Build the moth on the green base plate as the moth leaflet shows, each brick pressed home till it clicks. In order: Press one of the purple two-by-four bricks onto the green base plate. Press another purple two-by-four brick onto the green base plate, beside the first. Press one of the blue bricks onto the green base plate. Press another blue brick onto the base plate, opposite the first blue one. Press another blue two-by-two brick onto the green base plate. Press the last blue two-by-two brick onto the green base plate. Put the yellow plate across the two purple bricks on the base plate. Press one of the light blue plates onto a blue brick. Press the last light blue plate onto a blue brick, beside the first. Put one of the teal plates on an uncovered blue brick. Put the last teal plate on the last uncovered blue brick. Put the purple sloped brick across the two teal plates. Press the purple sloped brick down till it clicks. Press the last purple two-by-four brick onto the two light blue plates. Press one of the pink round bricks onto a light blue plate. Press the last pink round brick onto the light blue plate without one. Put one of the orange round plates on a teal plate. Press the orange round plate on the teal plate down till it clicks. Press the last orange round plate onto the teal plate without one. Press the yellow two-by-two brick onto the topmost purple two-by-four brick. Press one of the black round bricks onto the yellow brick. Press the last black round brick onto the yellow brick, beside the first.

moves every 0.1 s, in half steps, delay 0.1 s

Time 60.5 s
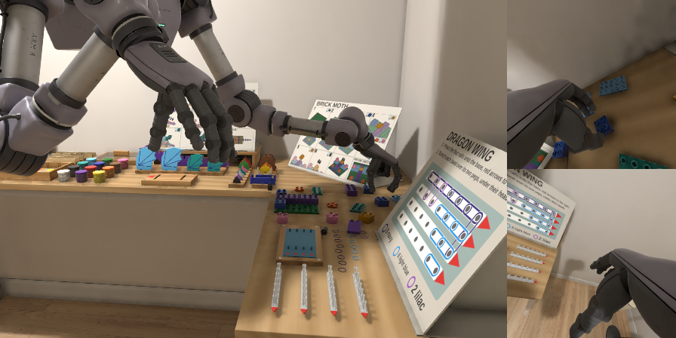C514 R482527386500600500588500452096t515488623i526605624m505606625r484606622l460602603e403533419 L598591545499600500401499487042t515482624i523425625m505425625r489460566l473462559e495533560

L498502501
hold
hold
L502516499501500497500
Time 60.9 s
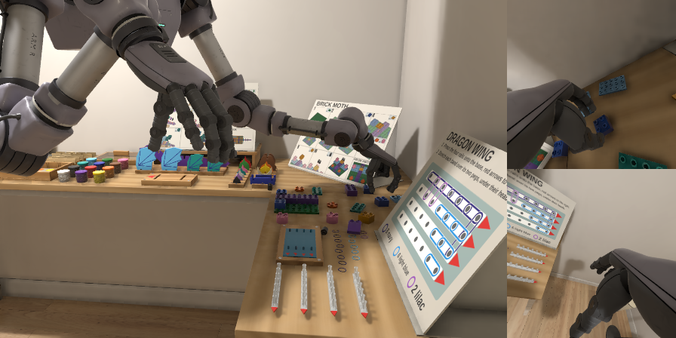C514 R482527386500600500588500452096t515488623i526605624m505606625r484606622l460602603e403533419 L598591545499600500401499487042t515482624i523425625m505425625r489460566l473462559e495533560

L502532499
L499540498
L500534500
L501522502
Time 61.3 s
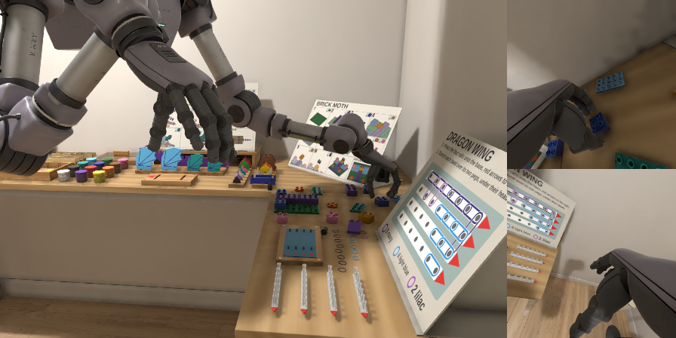C514 R482527386500600500588500452096t515488623i526605624m505606625r484606622l460602603e403533419 L598597545500600500401500487042t515482624i523425625m505425625r489460566l473462559e496533558

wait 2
L500500500
Li500501500
Lt500496500i500504500m500504500
hold
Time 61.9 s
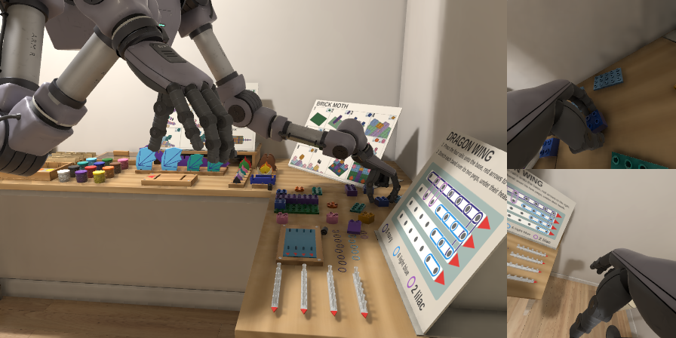C514 R482527386500600500588500452096t515488623i526605624m505606625r484606622l460602603e403533419 L598599545500600500401500487040t515481624i523426625m505426625r489460566l473462559e496533558

Li500504500
Lt500497500i500504500m500504500
Lt500497500i500504500
Li500504500m500504500
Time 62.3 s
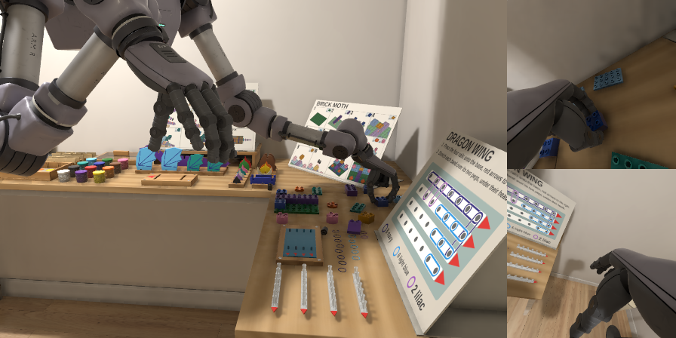C514 R482527386500600500588500452096t515488623i526605624m505606625r484606622l460602603e403533419 L598599545500600500401500487031t515477624i522431625m505431625r489460566l473462559e496533558

Lt500497500i500504500m500504500
Lt500502500i500499500
Lt501487497i500506498m500505498r500500499l500500499
Lt502471491i499513496m500511496r500500497l500500497
Lt504460484i498519494m500516493
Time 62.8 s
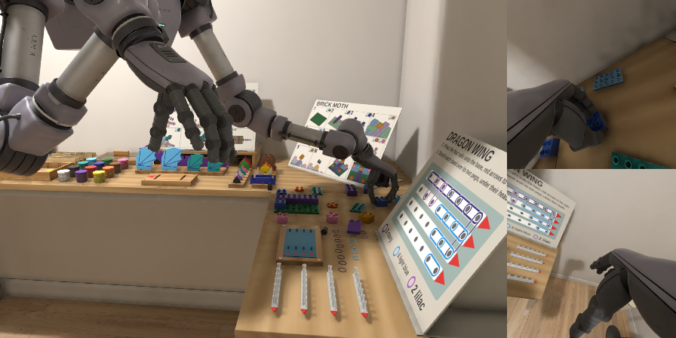C514 R482527386500600500588500452096t515488623i526605624m505606625r484606622l460602603e403533419 L598599545500600500401500487028t516476624i522433625m505433625r489460565l473462559e496533558

Lm500516493r500500497
Lt505462484i498521493m500519492r500500497l500500498
Ll500500498
Lr500500497l500500498
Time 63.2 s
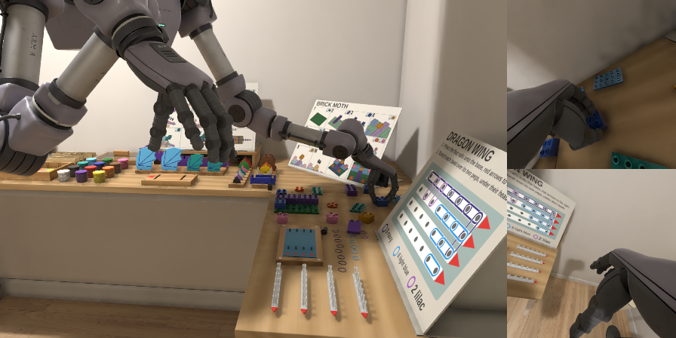C514 R482527386500600500588500452096t515488623i526605624m505606625r484606622l460602603e403533419 L598599545500600500401500487025t515474624i522434625m505433625r489460561l473462556e496533558

Lm500518492r500499497l500499498
L500498500
L496482500r500499498l500499498
L486464504500502500500
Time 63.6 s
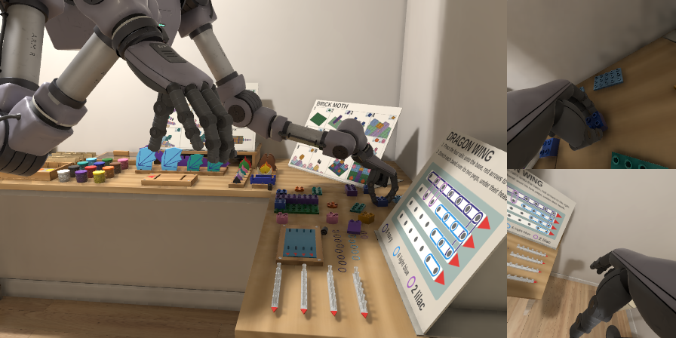C514 R482527386500600500588500452096t515488623i526605624m505606625r484606622l460602603e403533419 L598599545500600500401500487025t515474624i522434625m505434625r488459558l473461553e495533559

L458462514500506500500r500499498l500499498
L427472524500510500500
L406486529500512500500
L398494533500514500500r500499499l500499499
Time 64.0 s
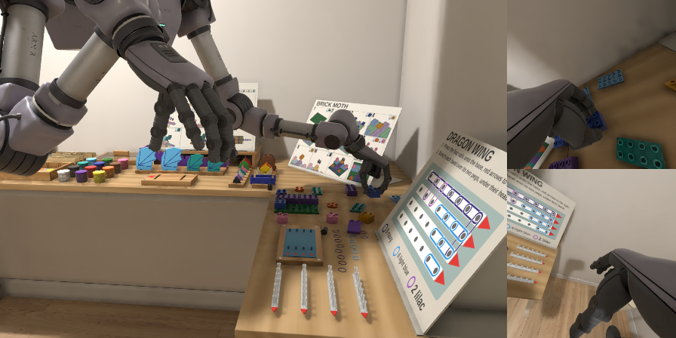C514 R482527386500600500588500452096t515488623i526605624m505606625r484606622l460602603e403533419 L588591549501600500400501491025t515474624i522434625m505434625r488458556l472460551e482537570

L397498534498514501500
L394498533498514501500
L392500533499514503500
L396502532499514503500
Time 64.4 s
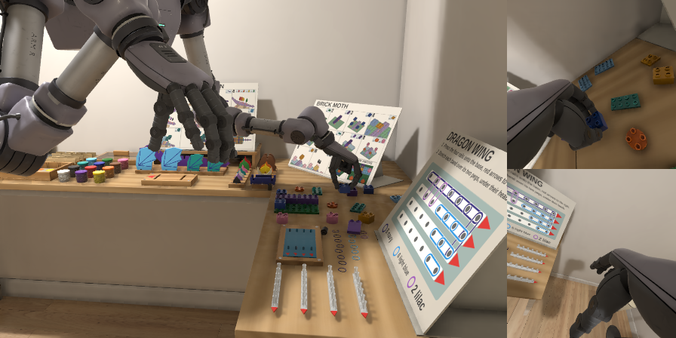C514 R482527386500600500588500452096t515488623i526605624m505606625r484606622l460602603e403533419 L569591555502600500400502500025t515474624i522434625m505434625r488457556l472460551e467537583

L402506531498512501500
L414510528500510500500
L438522519500508500500
L466528511
